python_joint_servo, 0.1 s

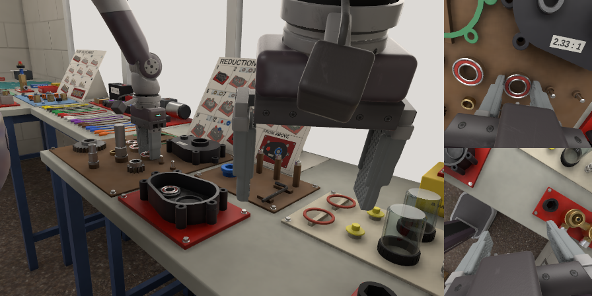R joints 55 14 20 109 27 42 -117, 309 -431 1057, 23 19 -95, 65 -76 0, 94. L joints -6 44 22 85 0 29 7, 491 142 902, 0 0 -100, 1 -100 0, 46. Torso joints 776. Base. Camera 82 -561 1168, 66 69 -30, 73 -69 3
right.servo_j([0.968, 0.240, 0.347, 1.910, 0.465, 0.730, -2.041])
right.gripper.move(0.094)
left.servo_j([-0.108, 0.768, 0.385, 1.482, -0.008, 0.503, 0.124])
left.gripper.move(0.046)
torso.move(0.776)
base.move(0.000, 0.000, 0.000)

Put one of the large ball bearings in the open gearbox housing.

left.servo_j([-0.107, 0.763, 0.383, 1.484, -0.008, 0.509, 0.124])
left.gripper.move(0.036)
